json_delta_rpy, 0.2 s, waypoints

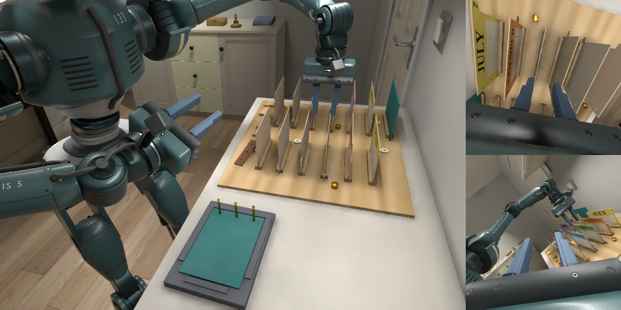R 402 6 279, -1 100 9, 89 5 -45, 40. L 480 341 161, 1 -1 -100, -93 -37 0, 32. Base. Camera 768 -346 521, -54 62 -56, 78 63 -6

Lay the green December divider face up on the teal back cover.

{"right": {"position": {"x": 0.1, "y": -0.1, "z": 0.1}}, "left": {"position": {"x": 3.7, "y": 1.7, "z": -6.0}, "rotation": {"roll": 0.0, "pitch": 0.0, "yaw": -0.1}}, "base": {"forward": 0.0, "left": 0.1, "turn_left": 0.0}}
